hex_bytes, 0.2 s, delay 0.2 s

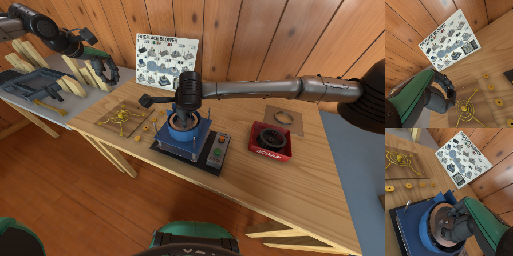R -36 348 340, 1 100 1, -16 -1 99, 17, tips 15 24 125, 15 68 126, 7 44 66, -10 41 58, -22 41 53. L -315 251 465, 0 100 2, -18 2 -98, 16, tips 16 -30 124, 24 -62 126, 6 -62 125, -10 -43 56, -22 -42 51. Base. Head 4 41. Camera 481, -1 75 66, 100 1 0

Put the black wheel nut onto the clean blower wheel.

7D97F7634800800800CBE8008008008008008008007F98188017E58297F57F980C80D8067FB800800800FBB800800800800800800800800800800800800800800800800800800800800
